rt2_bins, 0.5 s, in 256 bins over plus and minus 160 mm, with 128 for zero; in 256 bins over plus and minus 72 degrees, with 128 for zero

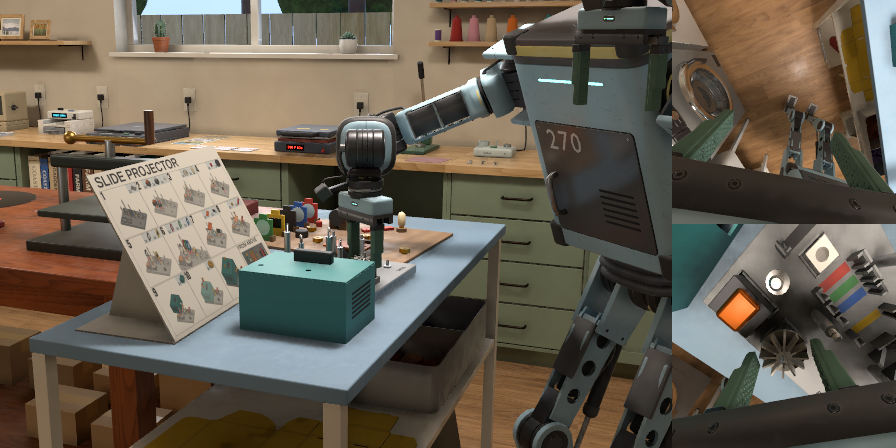R 467 -170 873, -1 0 -100, 16 -99 0, 59. L 333 313 1198, 0 0 -100, 15 -99 0, 110. Base. Camera 1175 1206 1282, -42 -88 -22, -90 43 0

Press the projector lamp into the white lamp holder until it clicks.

0 105 94 165 128 128 120 118 128 128 128 128 128 128 0 128 128 128
